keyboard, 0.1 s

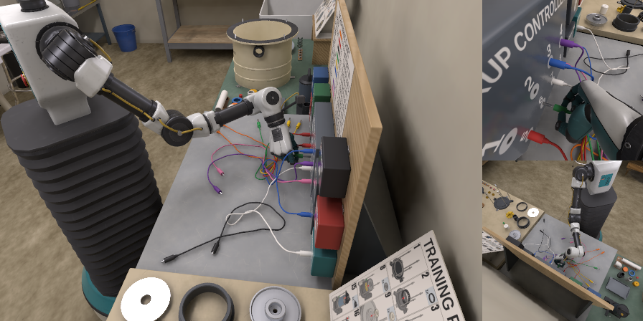R 153 728 873, 50 85 15, -16 26 -95, 2, tips 17 34 106, 18 57 108, 6 46 63, -10 43 56, -22 42 50. Base. Camera 1583, -3 64 77, 100 5 0

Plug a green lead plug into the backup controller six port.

> d2 x2
